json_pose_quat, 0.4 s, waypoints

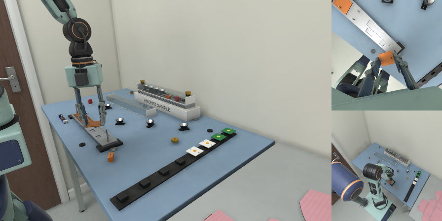R 300 68 103, 0 -1 -100, 83 -56 1, 45. Base. Camera 97 -579 355, 59 73 -34, 77 -64 -4
{"arm": {"position": [0.300, 0.068, 0.103], "rotation": [0.005, 0.884, 0.468, -0.001], "gripper": 0.045}, "base": [0.000, 0.000, 0.000]}

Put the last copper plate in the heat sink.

{"arm": {"position": [0.329, 0.211, 0.102], "rotation": [0.002, 0.753, 0.658, 0.001], "gripper": 0.034}}
